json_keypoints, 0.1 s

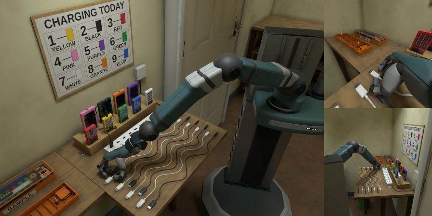R 498 -642 7, 57 -5 -82, -10 -100 0, 16, tips 17 25 106, 17 69 108, 7 43 74. Base. Camera 1011 -327 749, -79 -18 -59, -22 98 0
{"arm": {"points": [429.7, -635.8, 105.5, 499.6, -624.5, 7.0, 496.1, -659.9, 6.9], "thumb": [16.7, 25.4, 106.3], "index": [17.0, 68.7, 108.1], "middle": [6.5, 43.2, 74.4]}, "base": [0.0, 0.0, 0.000]}

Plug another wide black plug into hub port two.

{"arm": {"points": [434.7, -636.8, 97.1, 504.9, -625.5, -1.2, 501.5, -660.8, -1.2], "thumb": [16.8, 24.9, 106.9], "index": [16.6, 68.7, 108.0], "middle": [6.5, 43.5, 74.0]}, "base": [0.1, 0.0, 0.000]}
